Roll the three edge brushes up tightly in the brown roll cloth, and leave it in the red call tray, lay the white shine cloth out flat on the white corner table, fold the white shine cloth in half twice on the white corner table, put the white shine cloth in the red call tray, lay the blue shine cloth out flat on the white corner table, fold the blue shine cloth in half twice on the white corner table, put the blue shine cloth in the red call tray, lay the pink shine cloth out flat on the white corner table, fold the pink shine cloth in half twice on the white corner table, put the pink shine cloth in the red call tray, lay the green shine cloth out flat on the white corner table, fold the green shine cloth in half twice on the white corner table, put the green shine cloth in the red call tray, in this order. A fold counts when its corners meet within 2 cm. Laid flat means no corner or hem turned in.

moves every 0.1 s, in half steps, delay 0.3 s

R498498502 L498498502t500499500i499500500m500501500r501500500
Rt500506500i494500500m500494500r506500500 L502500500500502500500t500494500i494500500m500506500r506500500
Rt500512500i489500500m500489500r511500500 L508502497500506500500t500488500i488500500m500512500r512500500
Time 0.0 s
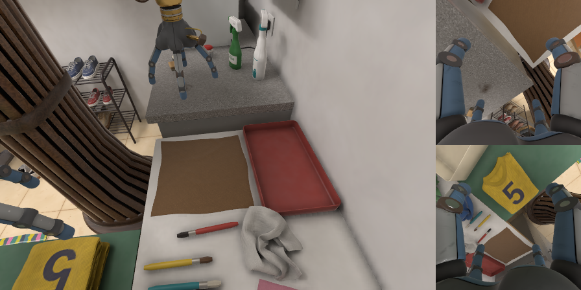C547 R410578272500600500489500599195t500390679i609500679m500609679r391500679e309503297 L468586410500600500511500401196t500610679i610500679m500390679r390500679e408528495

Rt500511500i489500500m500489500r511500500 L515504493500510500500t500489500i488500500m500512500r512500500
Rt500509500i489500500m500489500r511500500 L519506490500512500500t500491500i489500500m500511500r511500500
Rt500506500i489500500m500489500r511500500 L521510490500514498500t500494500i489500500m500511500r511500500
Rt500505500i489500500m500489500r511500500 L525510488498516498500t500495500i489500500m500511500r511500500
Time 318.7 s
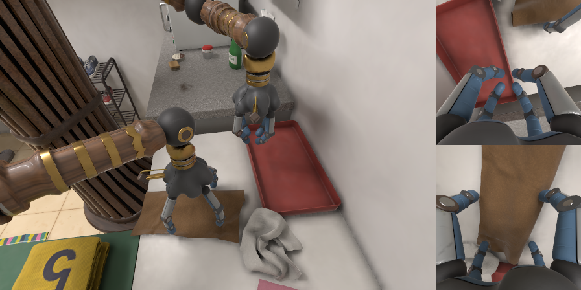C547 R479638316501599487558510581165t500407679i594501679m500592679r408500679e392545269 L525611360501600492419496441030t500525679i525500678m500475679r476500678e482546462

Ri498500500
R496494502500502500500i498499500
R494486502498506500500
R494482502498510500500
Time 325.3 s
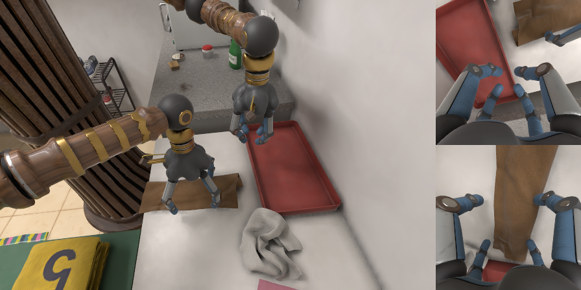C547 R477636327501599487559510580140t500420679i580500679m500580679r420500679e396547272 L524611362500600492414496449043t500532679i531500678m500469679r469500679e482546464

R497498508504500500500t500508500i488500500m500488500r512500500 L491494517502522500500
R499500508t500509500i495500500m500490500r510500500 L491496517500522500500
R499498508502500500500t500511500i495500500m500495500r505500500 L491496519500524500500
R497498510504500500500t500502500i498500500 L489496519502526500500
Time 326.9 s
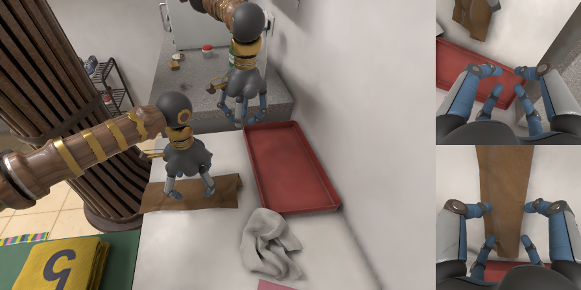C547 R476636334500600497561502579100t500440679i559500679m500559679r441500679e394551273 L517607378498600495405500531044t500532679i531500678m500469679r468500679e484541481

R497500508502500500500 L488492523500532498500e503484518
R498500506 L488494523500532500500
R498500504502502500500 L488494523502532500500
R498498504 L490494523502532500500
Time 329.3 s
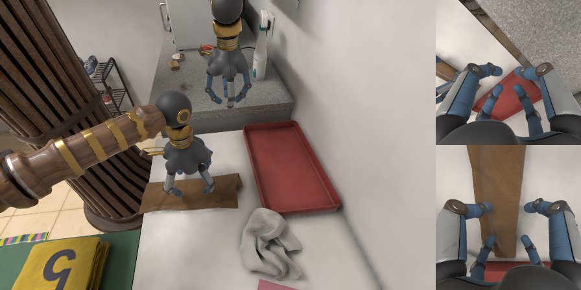C547 R475636336500600499563500578100t500440679i559500679m500559679r441500679e393552273 L506603400500600500490500599044t500532679i531500678m500469679r468500679e484530502

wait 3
L498500500
L498500498
hold
hold
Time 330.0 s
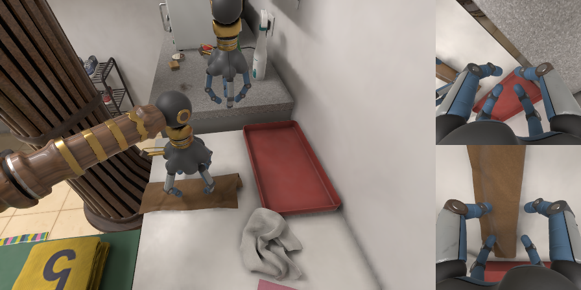C547 R475636336500600499563500578100t500440679i559500679m500559679r441500679e393552274 L506603400500600500490500600044t500532679i531500678m500469679r468500679e484529502

hold
L498496502
hold
Re506500500 Le502506498
Re508504497 Le502510498
Re506510498 Le504510498
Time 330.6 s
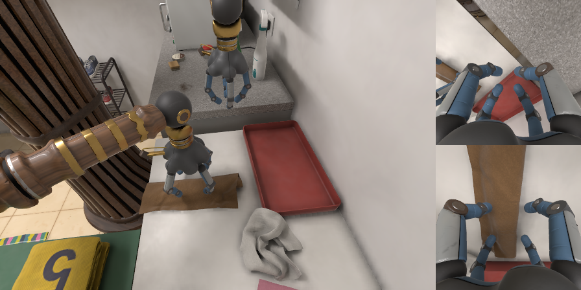C547 R475636336500600499563500578100t500440679i559500679m500559679r441500679e393552274 L506603400500600500490500600044t500532679i531500678m500469679r468500679e484529502

R498496500e506512498 Le504510498
Re506514498 Le506512496
Re508516497 Le506514496
Re508518495 Le506518496
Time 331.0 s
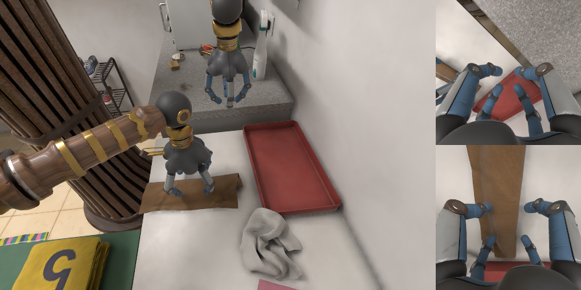C547 R475636336500600499563500578100t500440679i559500679m500559679r441500679e394554272 L506603400500600500490500599044t500532679i531500678m500469679r468500679e485531502

Re508520495 Le506518496
Re508522495 Le506518496
Re510522495 L498496500e506520496
Re510524495 Le506522496
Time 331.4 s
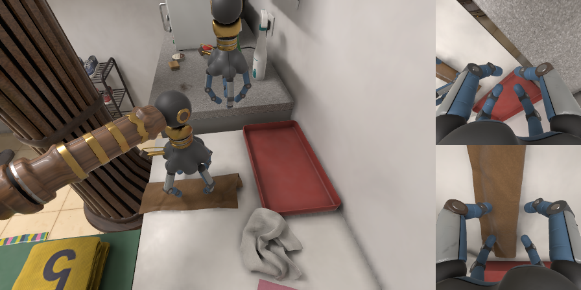C547 R475636336501600499563500578100t500440679i559500679m500559679r441500679e394557271 L506603400500600500490500600044t500532679i531500678m500469679r468500679e486535502

Re510524497 Le506520496
Re510522497 Le506520496
Re510522497 Le506520496
Re510522497 Le506520496
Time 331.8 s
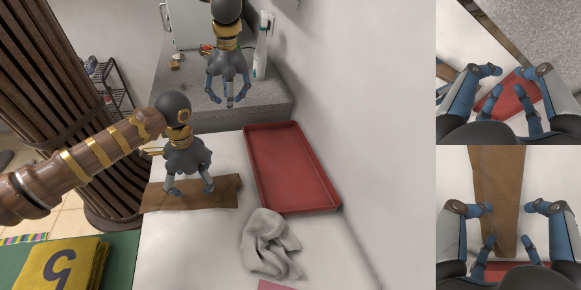C547 R475636336501600499563500578100t500440679i559500679m500559679r441500679e395563269 L506603400500600500490500600044t500532679i531500678m500469679r468500679e487539502

Re510522497 Le506520496
Re510522497 Le506520496
Re510522497 Le506520494
Re510522499 Le506520494
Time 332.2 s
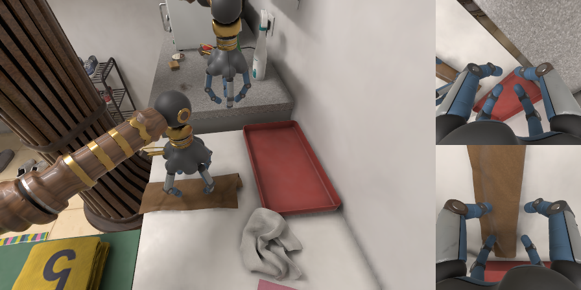C547 R475636336501600499563500578100t500440679i559500679m500559679r441500679e397567268 L506602400500600500490500600044t500532679i531500678m500469679r468500679e488543502

Re510522499 Le504520494
Re510520499 L498500500e504520494
Re510520499 Le504518494
Re510520499 Le504518494
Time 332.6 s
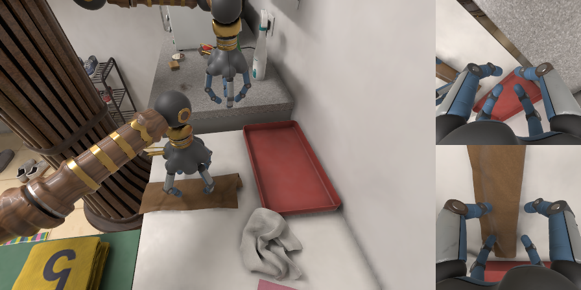C547 R475636336501600499563500578100t500440679i559500679m500559679r441500679e398572267 L506602400500600500490500599044t500532679i531500678m500469679r468500679e489547501

Re510520499 Le504518494
Re510516499 L498500500e504516494
R498500500e508512499 Le504512496
Re506510502
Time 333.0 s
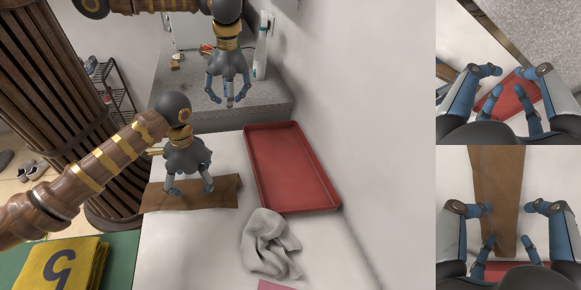C547 R475636336501600499563500578100t500440679i559500679m500559679r441500679e399576266 L506603400500600500490500600044t500532679i531500678m500469679r468500679e489551501

Re504508502 Le502510496
hold
hold
hold
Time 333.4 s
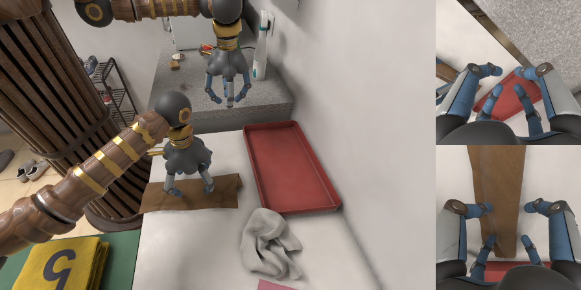C547 R475636336501600499563500578100t500440679i559500679m500559679r441500679e400578266 L506603400500600500490500600044t500532679i531500678m500469679r468500679e490553500

hold
hold
R498504502
R498510500
R498512500
